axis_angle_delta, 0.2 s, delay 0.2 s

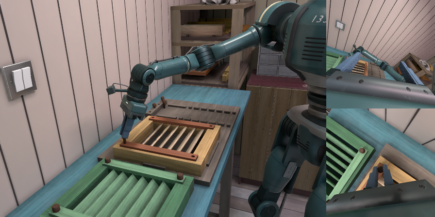R 674 -103 109, 38 7 -92, 19 -98 1, 15. L 284 101 574, 60 -78 -18, -71 -62 35, 110. Base. Camera 713 720 529, -19 -90 -38, -97 22 -4

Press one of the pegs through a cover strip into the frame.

right position: 0.0 0.1 -1.9; rotation: 0.48 -0.77 -0.42 0.1; gripper: 0.0
left position: 0.0 0.0 0.0
base: 0.0 0.0 0.0
